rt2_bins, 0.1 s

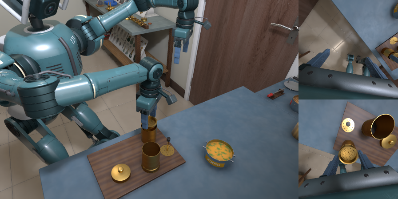R 496 -30 877, 0 -1 -100, 0 -100 1, 59. L 508 268 1005, 0 0 -100, 0 -100 0, 110. Base. Camera 710 -527 1397, -31 72 -62, 91 41 2

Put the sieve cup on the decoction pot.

0 128 128 125 128 128 128 130 128 128 128 128 128 128 0 128 128 128
